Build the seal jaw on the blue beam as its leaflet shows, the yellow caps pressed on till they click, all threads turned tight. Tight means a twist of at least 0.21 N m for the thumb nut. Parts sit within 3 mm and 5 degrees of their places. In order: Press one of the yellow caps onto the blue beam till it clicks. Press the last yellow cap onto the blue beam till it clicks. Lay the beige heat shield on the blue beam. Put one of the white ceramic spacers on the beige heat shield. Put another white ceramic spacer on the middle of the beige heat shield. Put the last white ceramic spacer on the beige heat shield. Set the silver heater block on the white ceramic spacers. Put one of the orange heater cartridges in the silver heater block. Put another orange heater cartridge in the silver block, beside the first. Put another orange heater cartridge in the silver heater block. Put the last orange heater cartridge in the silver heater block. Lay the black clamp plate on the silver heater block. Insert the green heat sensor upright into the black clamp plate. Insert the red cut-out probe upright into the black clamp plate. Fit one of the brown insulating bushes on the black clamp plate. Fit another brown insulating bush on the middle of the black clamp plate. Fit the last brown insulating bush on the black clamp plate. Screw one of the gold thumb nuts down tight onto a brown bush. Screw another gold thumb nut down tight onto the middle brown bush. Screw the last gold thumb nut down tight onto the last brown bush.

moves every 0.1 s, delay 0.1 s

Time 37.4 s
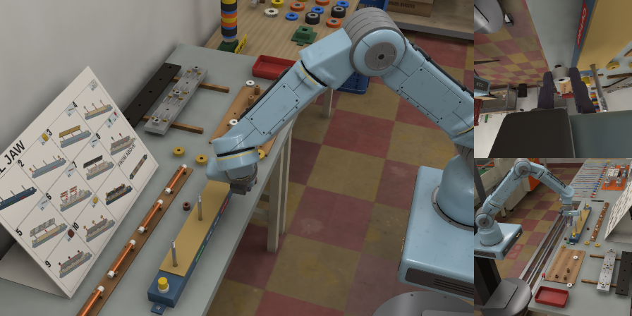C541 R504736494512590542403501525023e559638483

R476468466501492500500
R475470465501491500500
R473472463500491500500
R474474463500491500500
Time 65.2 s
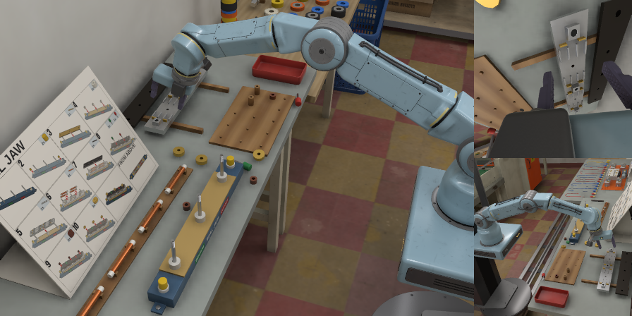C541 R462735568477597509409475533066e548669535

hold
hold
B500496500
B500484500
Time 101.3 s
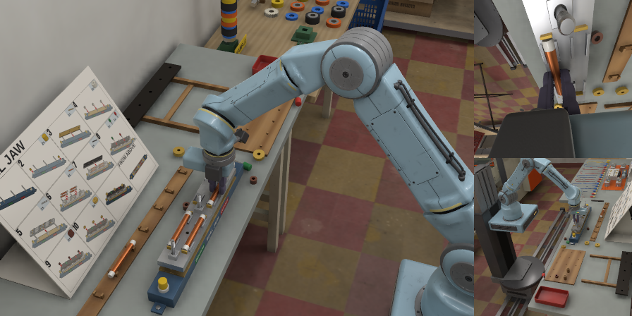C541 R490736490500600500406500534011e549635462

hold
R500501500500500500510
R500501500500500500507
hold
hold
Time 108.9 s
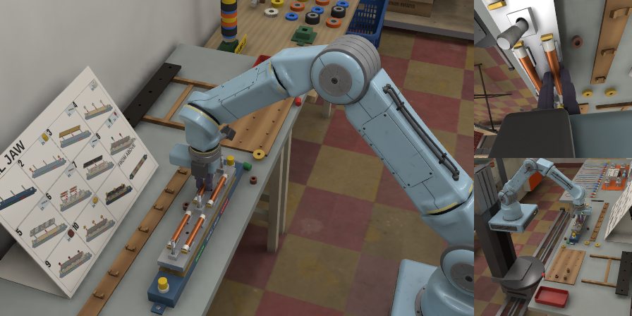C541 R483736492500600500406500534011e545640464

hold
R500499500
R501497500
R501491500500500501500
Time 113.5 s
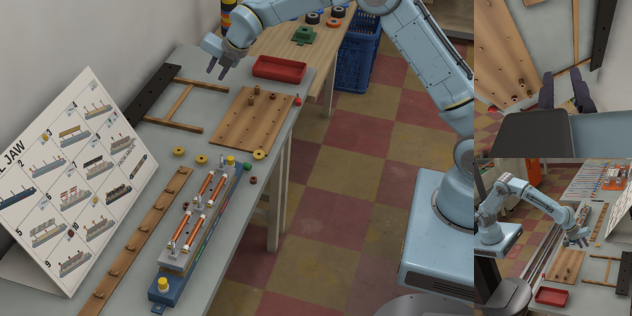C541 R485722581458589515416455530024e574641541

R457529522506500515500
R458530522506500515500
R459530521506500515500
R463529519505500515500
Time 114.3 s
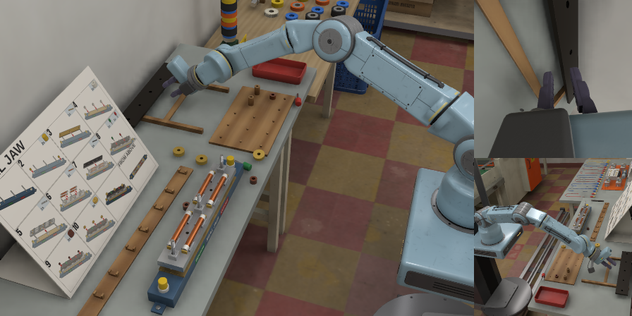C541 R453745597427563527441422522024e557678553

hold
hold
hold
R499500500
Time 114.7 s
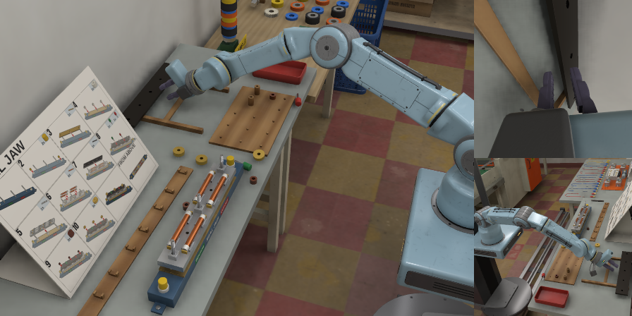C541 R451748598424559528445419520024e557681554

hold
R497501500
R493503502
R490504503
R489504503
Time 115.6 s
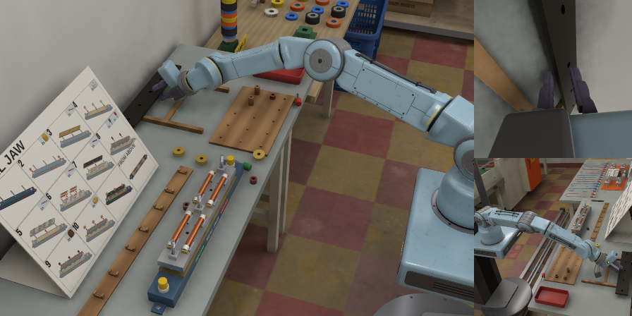C541 R446750600424559528444419520024e553690553

R497501501
hold
R499500500
R500500500500500500476
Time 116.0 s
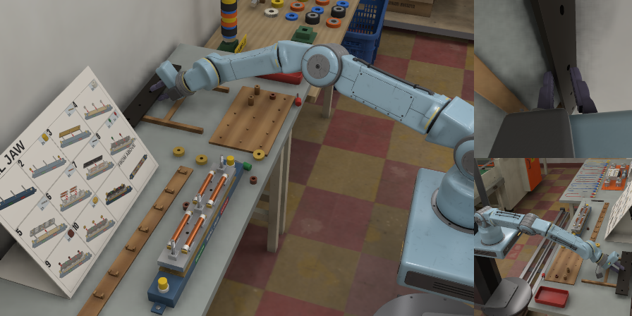C541 R444750600424559528444419520024e552693552

hold
hold
hold
hold
hold
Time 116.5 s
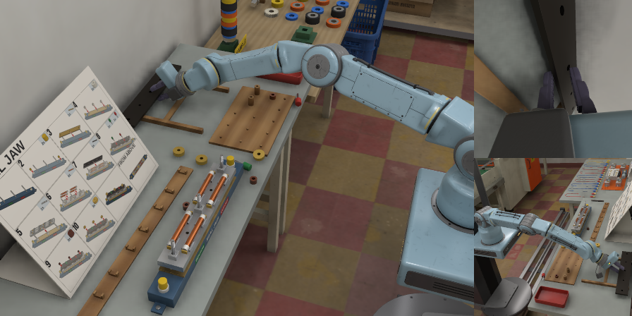C541 R444750600424559528444419520020e552693552

R500501500
hold
R500501500
R500500500
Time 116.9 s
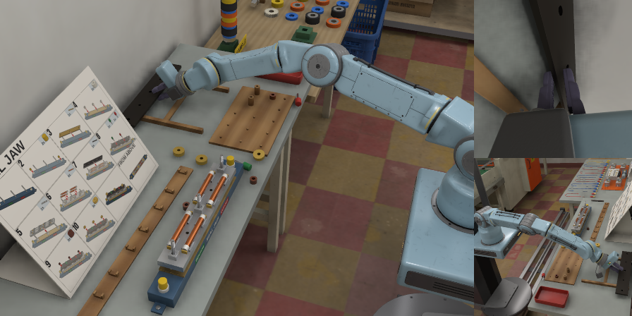C541 R444750600424559528445419520015e552693552

R499498500
R499497500
R499495500
R499494501
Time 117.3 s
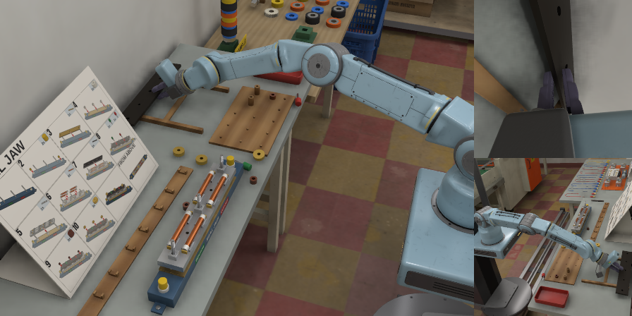C541 R444749600424559528445419520013e552693552

R498493501
R497493501
R497492501
R496493501
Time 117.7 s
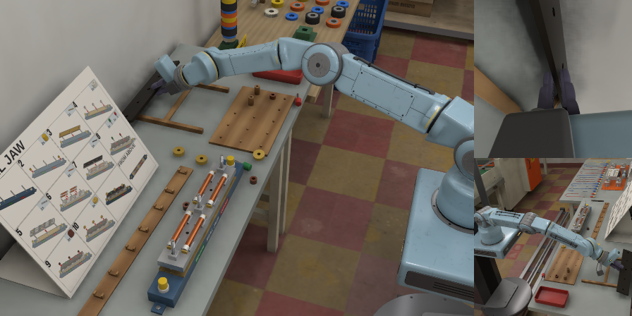C541 R443745601424559528445419520010e552692552

R496493501
R497495501
R497495501
R498494501
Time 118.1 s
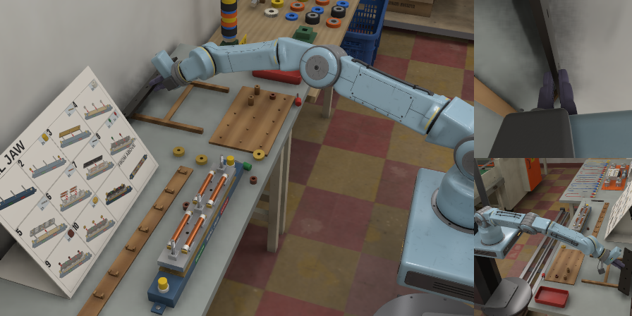C541 R442742601424559528445419520008e551693551

R499494500
R500495500
hold
R500498501
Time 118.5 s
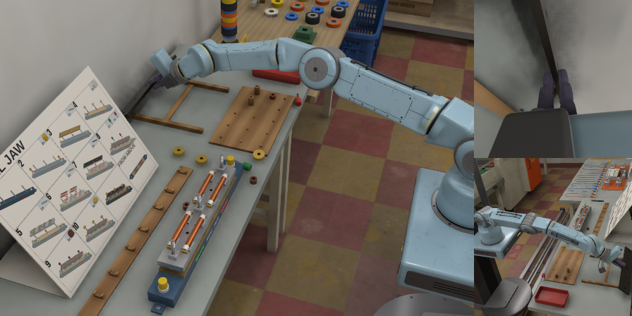C541 R441741601425560527444420520008e550694550

hold
R501498500
R504497498
R508495496
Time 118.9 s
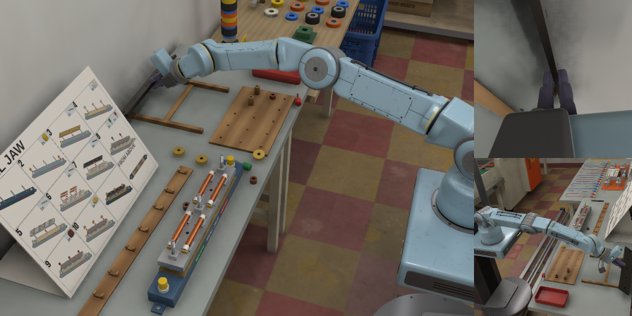C541 R441741602425560527444420520008e551693550

R512494494
R515495493
R518496491
R521497489
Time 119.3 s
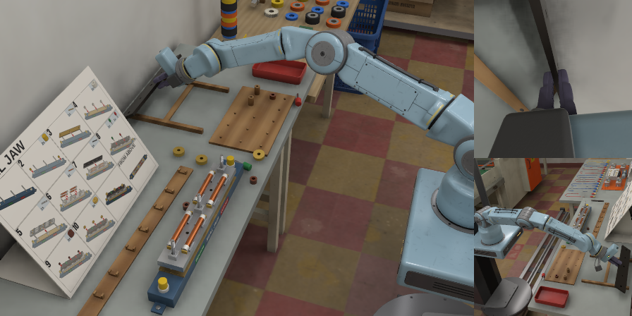C541 R446739599424559528444419520008e555682552

R523497489
R523498488
R523499488500500499500
R523499489
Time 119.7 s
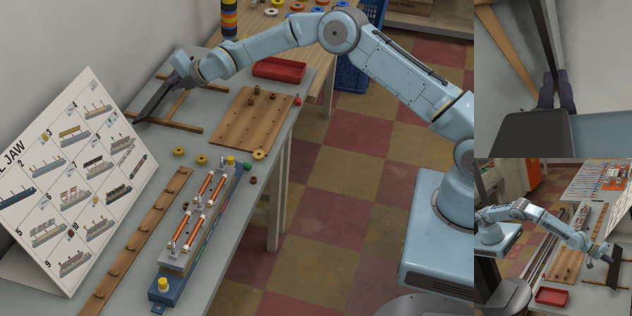C541 R456738594424559528444419520008e560668552

R523500489
R523501489
R522502488
R521502489
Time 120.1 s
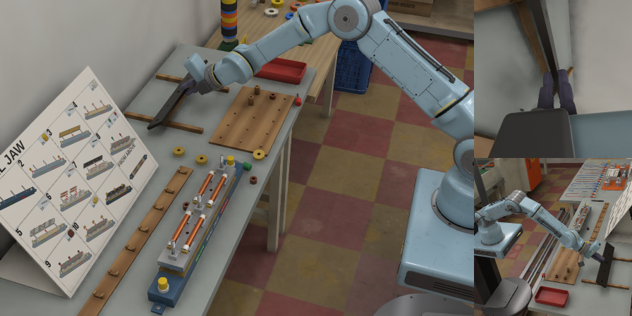C541 R466738590425560528444420520008e565659550

R518502490
R515502492499500500500
R512503494e507495503
R509504496
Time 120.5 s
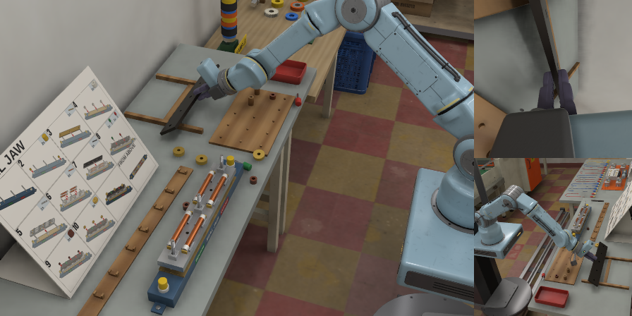C541 R474739585425560527443420521008e568653549

R505503498
R501503499500500500514
R500502500
hold
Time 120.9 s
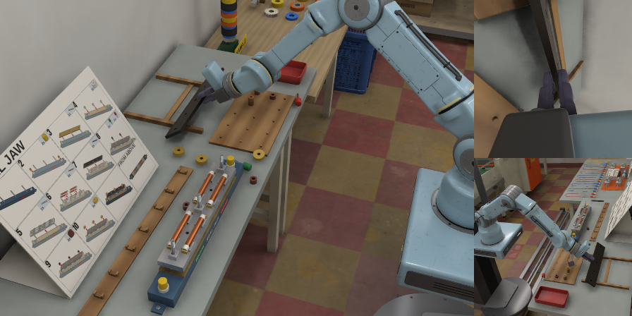C541 R477741584425561527443420521009e569653549

hold
hold
R501502499500500499500
R502503499500500498500
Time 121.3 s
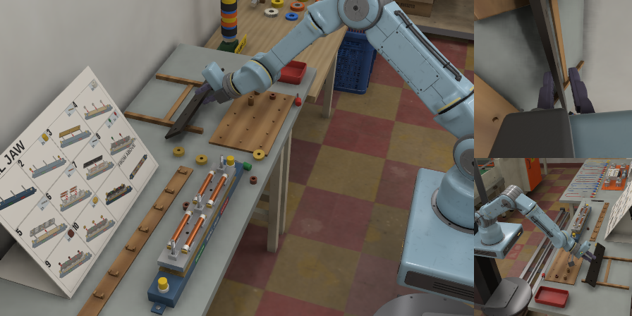C541 R477741584425561527443420521022e569653549

R503505499499500498500
R504507499499500497500
R504508499499500497500
R503509498499499497500
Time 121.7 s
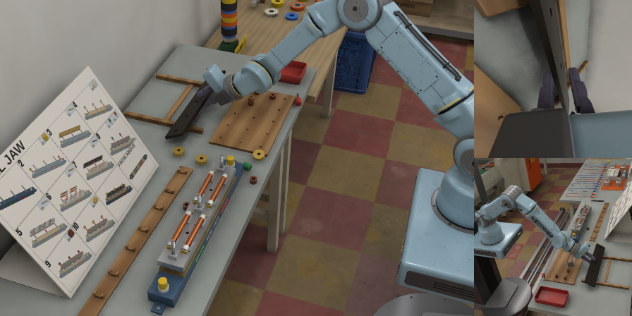C541 R478744584427564527440423522022e568653549

R503509499498500496500
R502508499499500496500
R501507499499500497500
R501506500499500498500
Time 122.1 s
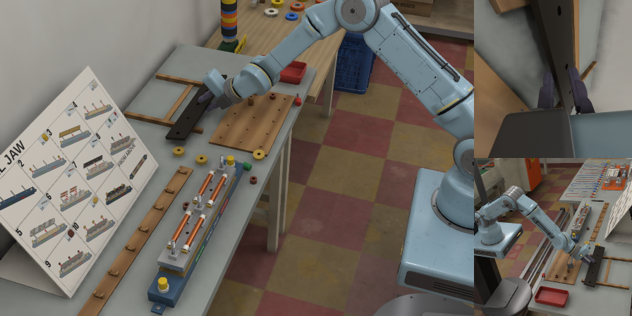C541 R479748583431568525436426523022e567654549

R500504500
R500503500500500499500
hold
hold
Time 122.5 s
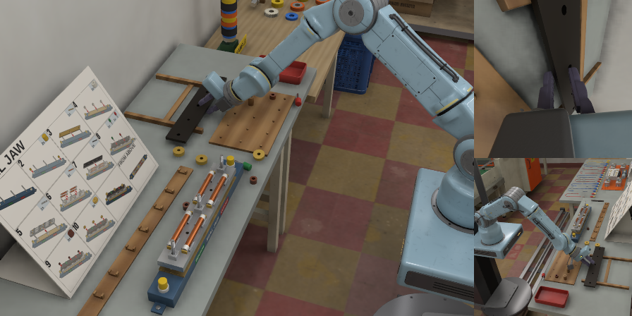C541 R479749583432569525435428524022e567655549

hold
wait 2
R500500499
hold
R500500499
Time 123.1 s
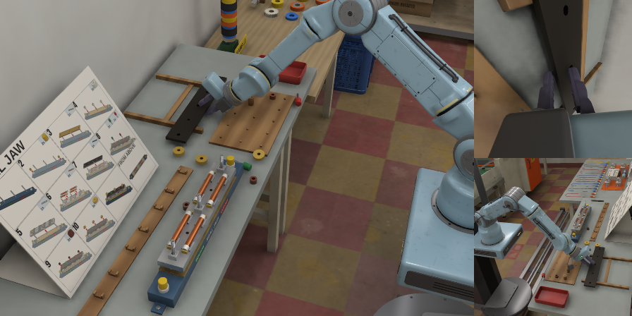C541 R479750583433570525434428524022e566655549

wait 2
R502499499500500500503
R504498499500500500508
R506496498
R506494498499500499534
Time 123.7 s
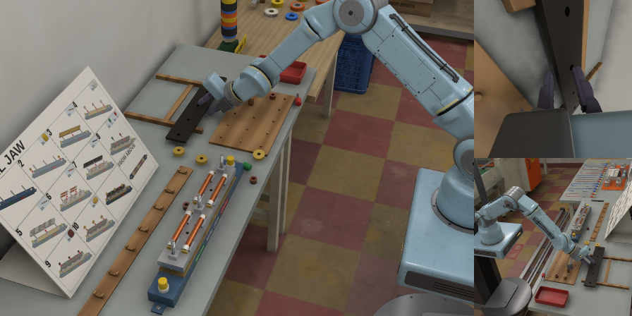C541 R480750583433570525434428524030e567655549

R504491498498500496500
R501490500497500491500
R499489500496500488500
R498490501494500485500
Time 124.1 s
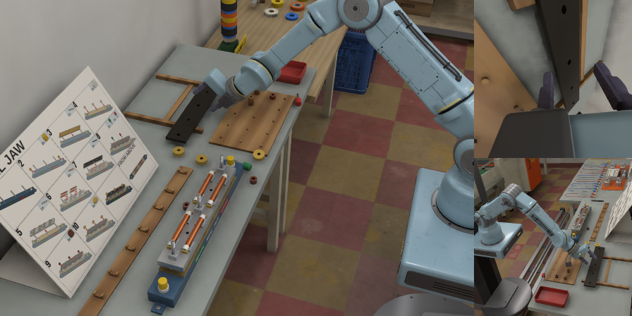C541 R482746582438575523430434526062e568651547

R499493501494499484500
R499495501494499484500
R499496500494500484500
R499497500494500485500
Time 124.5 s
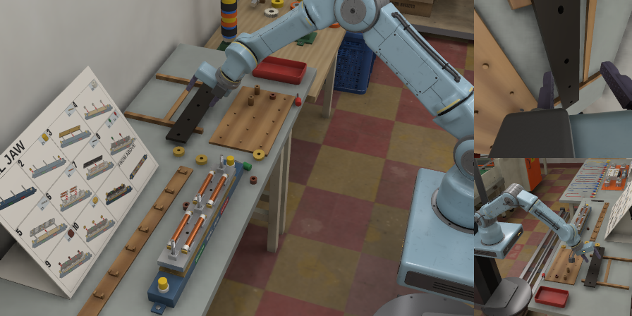C541 R481743582456589515416454530064e566653546

R499498500494500484500
R499498501494500484500
R499499500494500484500
R500500500494500485500
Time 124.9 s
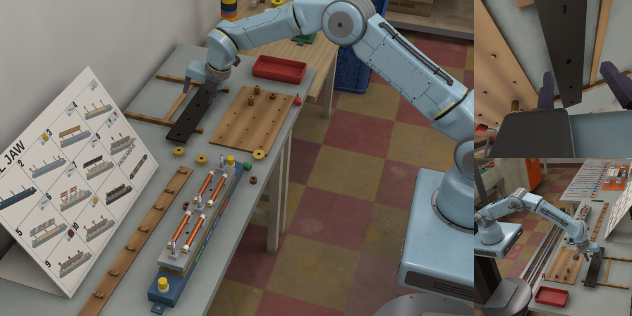C541 R481741583479597507408477533064e559661545

R500501500495500487500
R500502499496500489500
hold
hold
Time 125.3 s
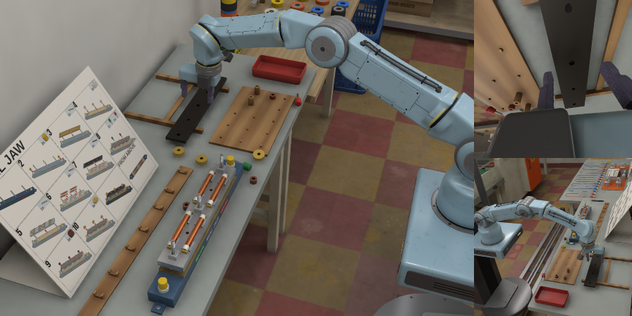C541 R481742583499600500406498533064e551674543

hold
hold
R500504500500500499500
R500507500
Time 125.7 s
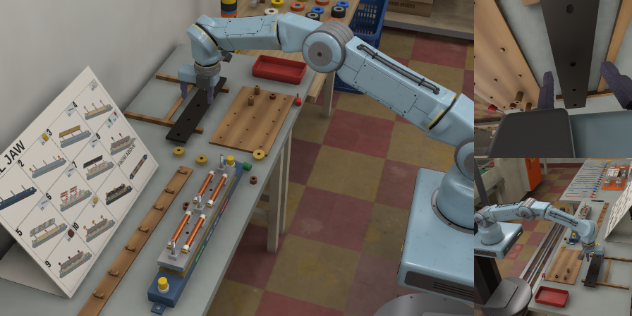C541 R481742583500600500406500533064e551675543

R499511500
R500512501
R499512501
R499509501
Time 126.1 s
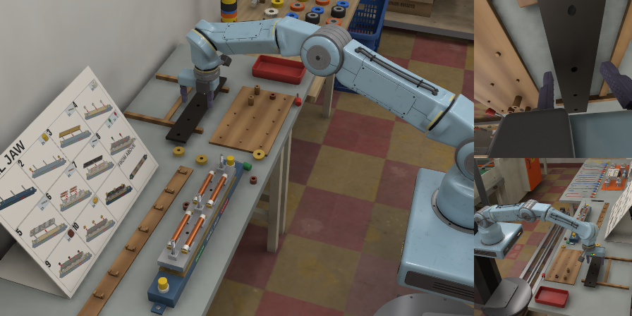C541 R481745583501600500406501533064e550678544

R498505500
R498502500
hold
R500500501
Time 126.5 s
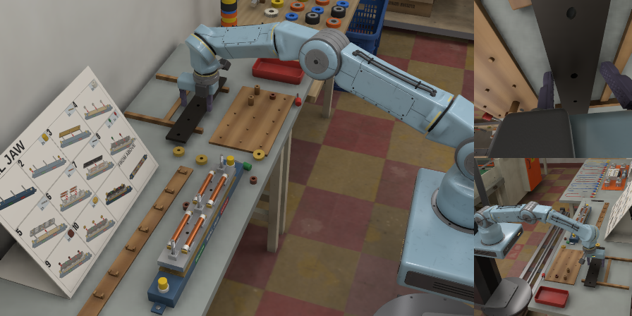C541 R480749583501600500406501533064e549681544

R500500501500500500482
hold
hold
hold
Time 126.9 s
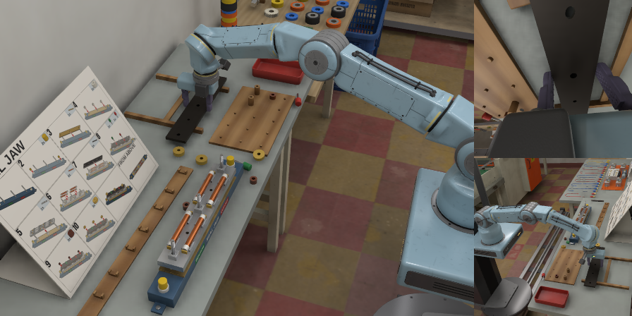C541 R480749583501600500406501533056e549681544

R500499498
R500493492
R501485483
R501478470
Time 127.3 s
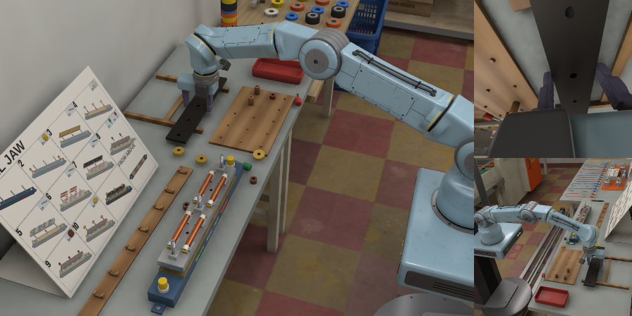C541 R480748583501600500406501533056e549679543

R501475458
R501476451
R502479449
R502481448
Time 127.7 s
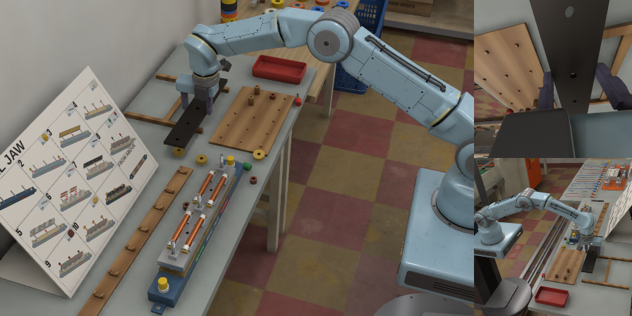C541 R481739565501600500406501533056e552662535

R502481448
R502482448
R502483448
R502484447e505479469
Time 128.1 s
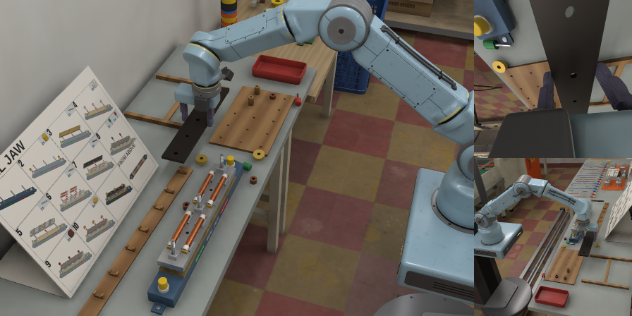C541 R482731542501600500406501533056e555649523

R502484448
R502484447
R502485447
R502487446
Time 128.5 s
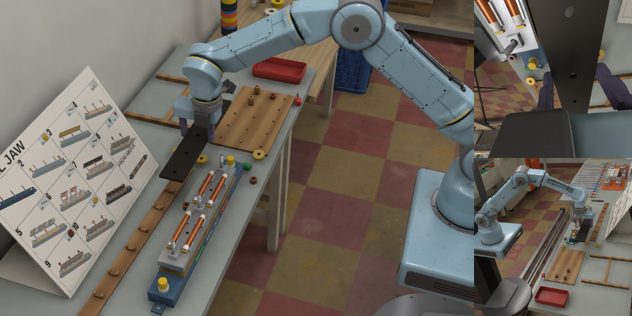C541 R483725522501600500406501533056e558641510

R502488446
R502489446
R502491448
R502495451
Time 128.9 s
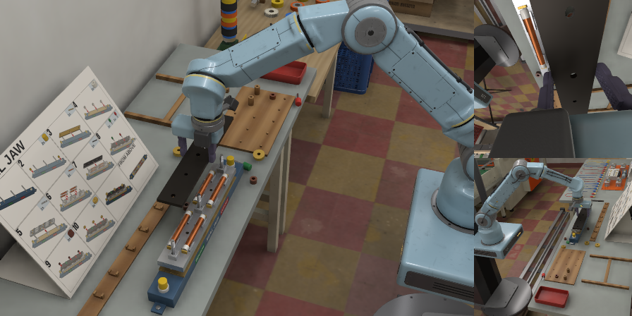C541 R484719496501600500406501533056e559636499

R501498458
R501503469500501501500
R501508476
R501510487
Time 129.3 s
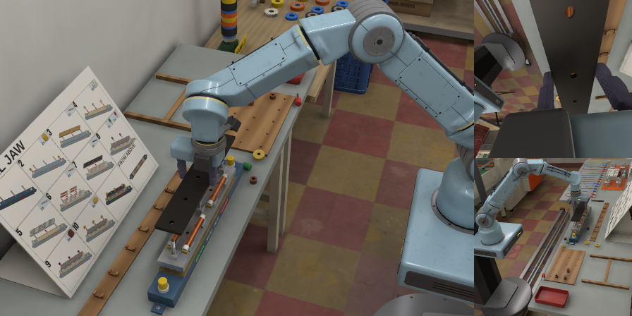C541 R485719477501600500406500534056e559636490

R500509494
R500504499
hold
hold
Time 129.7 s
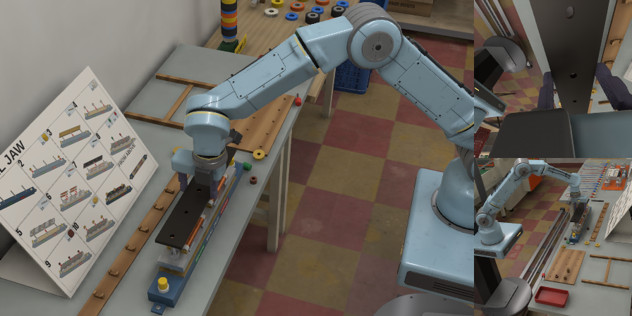C541 R486723473501600500406501534056e558637488

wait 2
R500500500
hold
R500502500
R500503500
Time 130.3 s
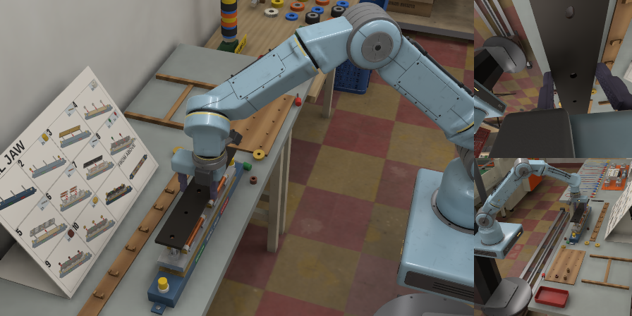C541 R486723473500600500406500534056e558637488

R500504500
R500503500
hold
R500500500
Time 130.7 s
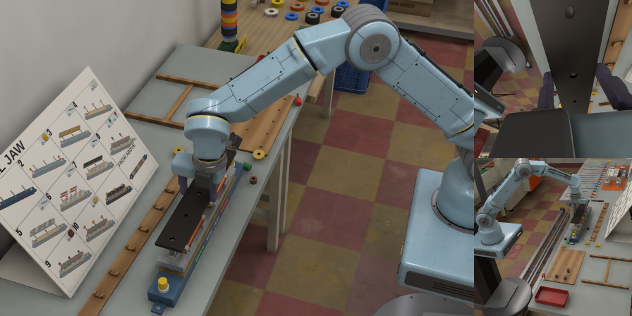C541 R486725473500600500406500534056e558638488

hold
hold
R500506500
R500513500
R500516500
